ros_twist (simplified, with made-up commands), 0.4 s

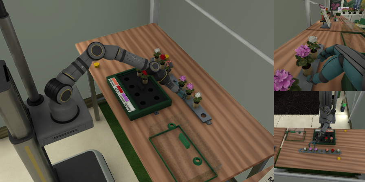R 678 -161 66, 70 -9 -71, -14 -99 0, 52, tips 13 6 105, 18 71 105, 3 72 106. Base. Camera -7 -993 1116, 31 64 -70, 90 -44 -1

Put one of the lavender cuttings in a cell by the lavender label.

twist: {linear: {x: 0.001, y: -0.003, z: -0.002}, angular: {x: 0.00, y: 0.00, z: 0.00}}
gripper: {position: 0.053}
thumb: {thumb_x: 0.000, thumb_y: 0.000, thumb_z: 0.000}
index: {index_x: 0.000, index_y: 0.000, index_z: 0.000}
middle: {middle_x: 0.000, middle_y: 0.000, middle_z: 0.000}
cmd_vel: {linear: {x: 0.000, y: 0.000}, angular: {z: 0.000}}
